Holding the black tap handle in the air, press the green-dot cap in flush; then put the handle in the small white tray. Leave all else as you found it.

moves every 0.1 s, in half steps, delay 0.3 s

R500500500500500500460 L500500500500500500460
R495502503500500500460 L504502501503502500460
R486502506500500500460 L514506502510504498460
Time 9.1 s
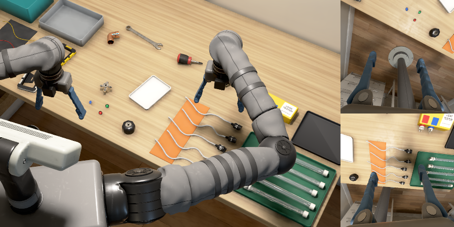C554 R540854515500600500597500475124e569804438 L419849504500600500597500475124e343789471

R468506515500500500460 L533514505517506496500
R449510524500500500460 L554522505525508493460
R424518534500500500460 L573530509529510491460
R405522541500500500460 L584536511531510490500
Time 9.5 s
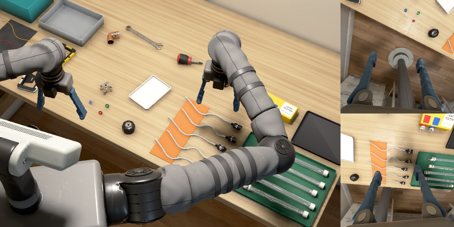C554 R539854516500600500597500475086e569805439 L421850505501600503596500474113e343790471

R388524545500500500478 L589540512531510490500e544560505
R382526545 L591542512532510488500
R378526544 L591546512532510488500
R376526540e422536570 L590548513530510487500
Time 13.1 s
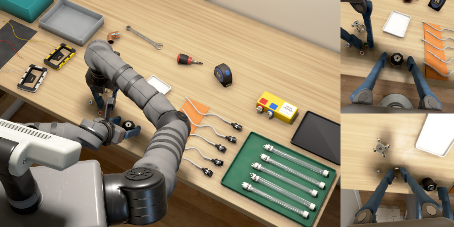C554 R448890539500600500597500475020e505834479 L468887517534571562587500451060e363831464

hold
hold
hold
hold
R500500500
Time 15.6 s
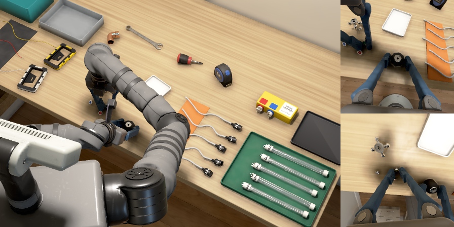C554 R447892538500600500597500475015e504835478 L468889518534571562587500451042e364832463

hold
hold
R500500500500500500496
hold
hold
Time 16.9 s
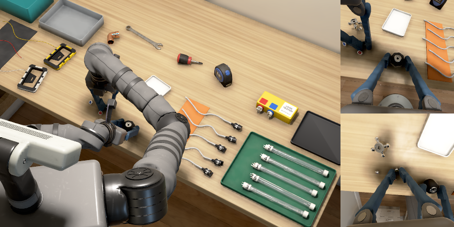C554 R447892538500600500597500475012e504835478 L468889518534571562587500451042e364832463

R517426493471526509500 L493460496500518500500
R523422486468528512500 L490458496500520500500
R526424477467528513500 L484460494500520500500
R531428469467528516500e543458506 L478462494500520500500
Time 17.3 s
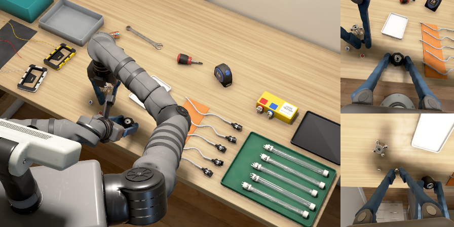C554 R449883538497600491594500467012e505830481 L468883517538570560584500446042e361828465

R532434461468530517500 L475466491499520499500
R533440451468530517500 L473472492499520499500
R531448442470530519500 L471476490500520500500
R525460433470528522500 L473484492500520500500
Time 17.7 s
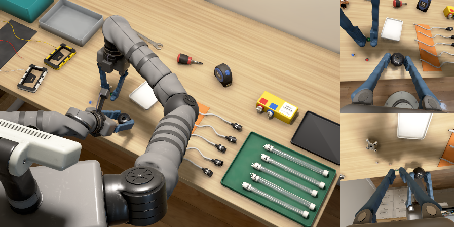C554 R454869534485596474587500451012e510821484 L465876516545570555577500436042e354823467

R516474428470528524500 L477490493499520501500
R503492430470528524500 L483494495499518501500
R491506438473528524500e553542453 L490496496500514500500
R485516454479524521500
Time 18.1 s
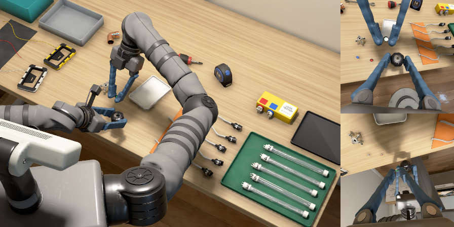C554 R458861524468587463577501436012e523817480 L460872515552570549569500427042e346817467

R484522470483520517500 L497500500
R489520482
R494516492495506506500
hold
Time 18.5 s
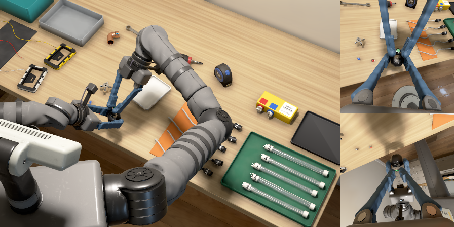C554 R457861515452577458567500425012e533822473 L458872514555571545563500422042e341815467

hold
hold
hold
hold
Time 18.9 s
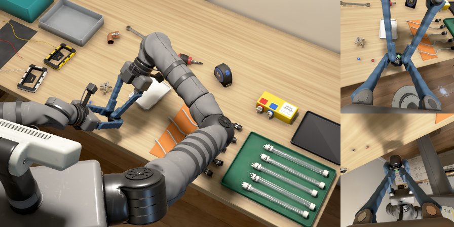C554 R456864513446572457562500422012e534826470 L458872514555570545563500422042e341815467

hold
hold
R499504499
R496506499
R496506499
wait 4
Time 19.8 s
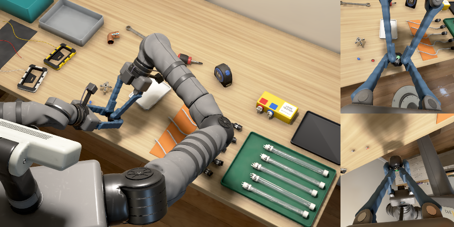C554 R455865512446573457562500422012e534826470 L458872514555570545563500422042e341815467

hold
hold
R500502500
R500504500
R500506500
R500506500
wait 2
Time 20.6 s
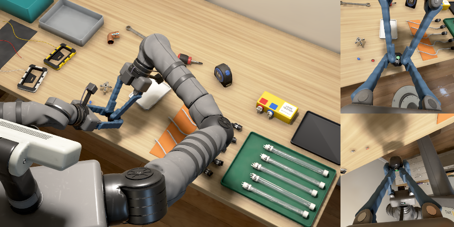C554 R455865512446573457562500422012e534827470 L458872514555570545563500422042e341815467

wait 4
R500502500500500500510
R500502500500500500505
hold
hold
hold
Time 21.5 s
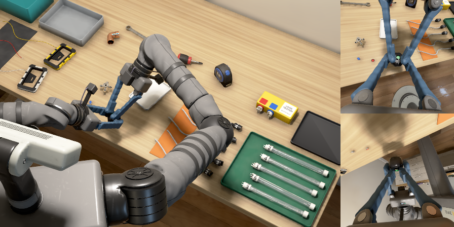C554 R455866512446572457562500422012e534827470 L458872514555571545563500422042e341815467

L500498500
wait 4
R500496497
R500490497
R499484499
R499482499
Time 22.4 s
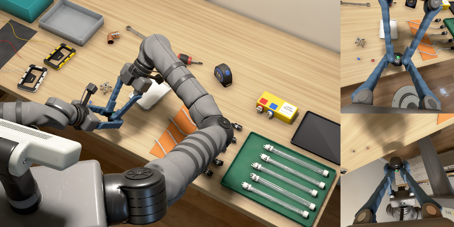C554 R455866513446572457562500422018e534827470 L458872514555570545563500422042e341815467

R499484499
hold
R499494501
hold
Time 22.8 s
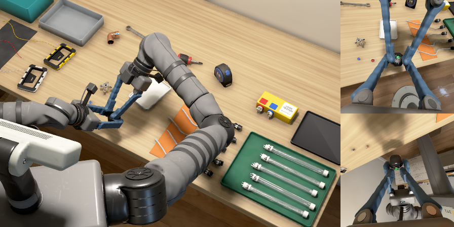C554 R455864512446573457562500422018e534826470 L458872514555570545563500422042e341815467

hold
R500500500
hold
hold
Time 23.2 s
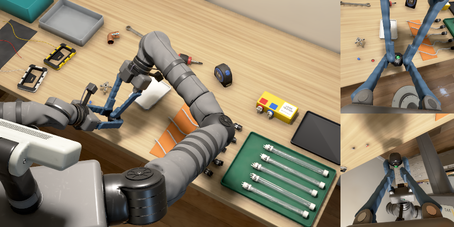C554 R455862512446573457562500422018e535825470 L458872514555570545563500422042e341815467

hold
hold
hold
R500500500500500500482
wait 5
R500502500
R500506500
R500510500
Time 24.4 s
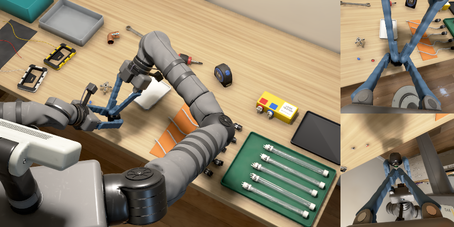C554 R455862512446572457562500422000e535825470 L458872514555570545563500422042e341815467

R500512500
R500512500
R500512500
R500514500
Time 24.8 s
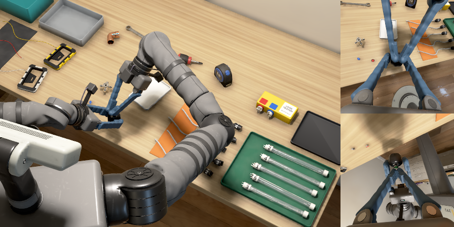C554 R455863512446572457562500422000e534825470 L458872514555570545563500422042e341815467

R500518497
R500522497
R500528497
R501530499
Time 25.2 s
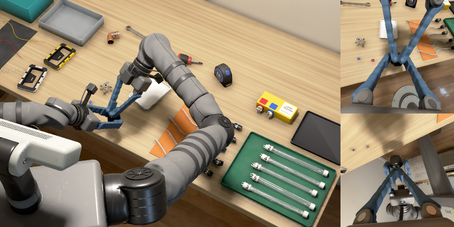C554 R455865512446572457562500422000e534826470 L458872514555571545563500422042e341815467

R501532499
R501528499
hold
R503522497
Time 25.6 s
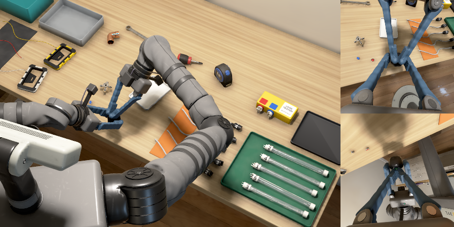C554 R455867512446572457562500422000e534827469 L458873515554571545563500422042e341815467

hold
hold
R505504497e500506497
R508484497e506496500
R525454499e518476500
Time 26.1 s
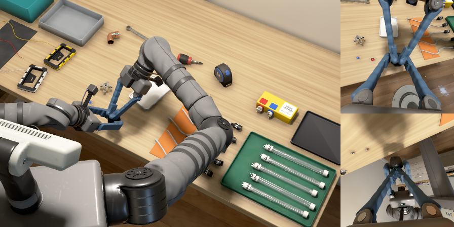C554 R455868512445572457562501422000e534828469 L458874515554572544563500422042e342815467

R545430500503500497500e533456500 L499490501
R571420504505500494500 L503502511
R591430506511500488500 L514506526497496500500
R605448508513500482500 L531506549499494501500
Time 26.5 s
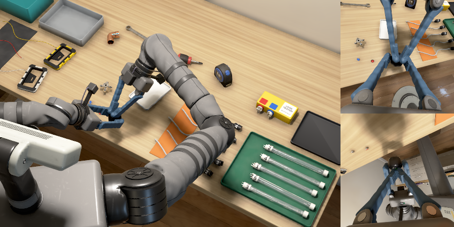C554 R457863512446573457562500422000e535827469 L458871515555570545563501422042e342815467

R611464508516498479500 L544506571500492500500e568490520
R605476508517498478500 L554506586500490500500
R594486509517498478540 L556510593500490500500
R571492507516500479500e527480479 L558514594500490500500
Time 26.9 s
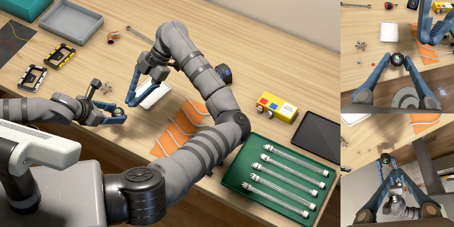C554 R473852513452579463562501422000e544816467 L462872520554571545564500424042e345814468

R548496506514500481500 L558520594503490500500
R526498501 L556530590503490500500
R510498501 L551540583503490500500
L539550564501490499500
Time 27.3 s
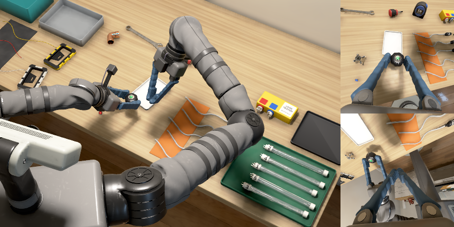C554 R489849514463588471562501422000e552810462 L472874536551571548569499427042e361812471

L527554545501490499500
R500500500 L514546526501490501500
L506536514501492501500
L502524504
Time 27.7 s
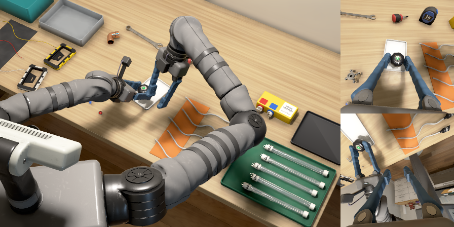C554 R491849515467591474562500422040e553809461 L481881550549571551572499431042e381816469

L499516501
L499510501
L500508500
hold
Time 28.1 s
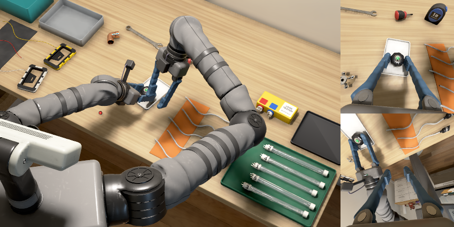C554 R491849515467590474562500422040e553809461 L482887552547571553575500434042e389819467

hold
hold
L499502499500500500510
L499502499500500500508
hold
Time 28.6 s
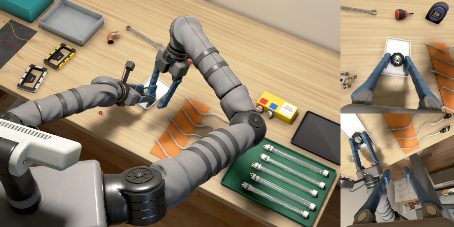C554 R491849515467590474562500422040e553809461 L482888552547571553575500434042e390820466

hold
hold
hold
L499484499
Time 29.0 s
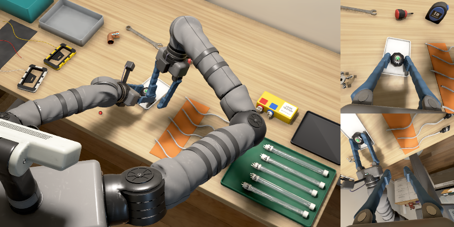C554 R491849515467590474562500422040e553809461 L482888552547571553575500434047e389820466

L496456496
L486426485e445458526
L474408469e420448530
L465414458e412450526
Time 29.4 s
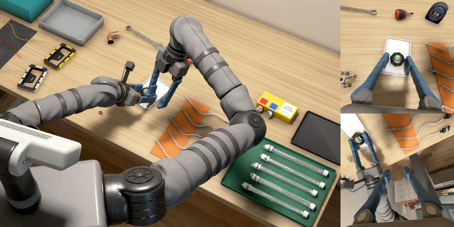C554 R491849515467590474562500422040e553809461 L482888552547571553575500434050e389820466

L465432458
L473456468
hold
hold
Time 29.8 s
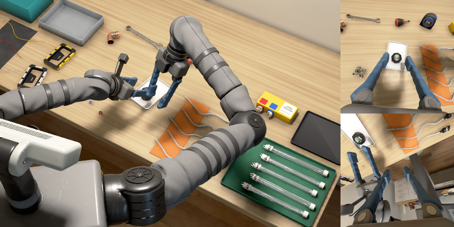C554 R491849515467590474562500422040e553809461 L478874548547570554575500434050e377812471

L499498499
hold
hold
hold
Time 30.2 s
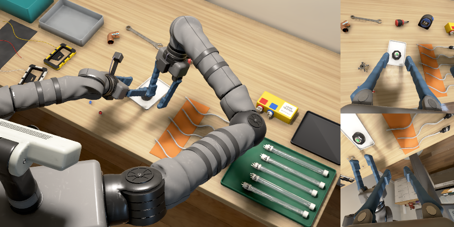C554 R491849515467590474562500422040e553809461 L475868544547570553575500434050e370809472

hold
hold
hold
hold
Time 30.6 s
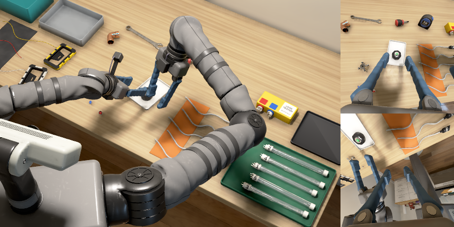C554 R491849515467590474562500422040e553809461 L474868544547571553575500434050e370809472

hold
hold
hold
hold
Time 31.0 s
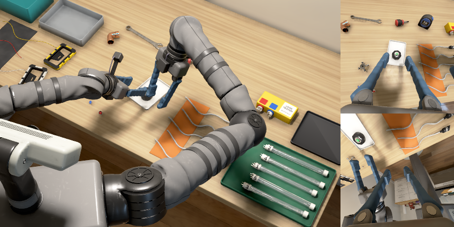C554 R491849515467590474562500422040e553809461 L474868544547571553575500434050e370809472

done
